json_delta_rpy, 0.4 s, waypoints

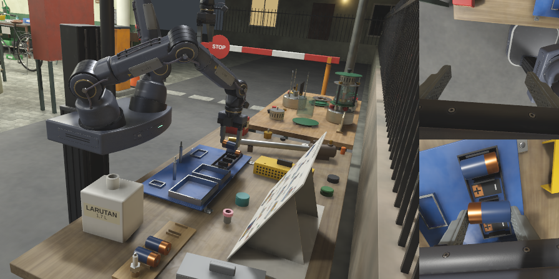R 449 160 107, 0 -1 -100, 99 -13 0, 60. L 161 467 471, 0 0 -100, 0 -100 0, 110. Base. Camera 891 -1067 592, -37 86 -35, 90 42 7

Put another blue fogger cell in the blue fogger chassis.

{"right": {"position": {"x": -2.2, "y": 17.8, "z": -17.4}, "rotation": {"roll": 0.5, "pitch": -0.2, "yaw": 7.8}, "grip": 0.47}, "left": {"position": {"x": 0.0, "y": -0.8, "z": 0.3}, "rotation": {"roll": 0.1, "pitch": -0.1, "yaw": 0.0}}, "base": {"forward": -0.1, "left": -0.1, "turn_left": 0.0}}
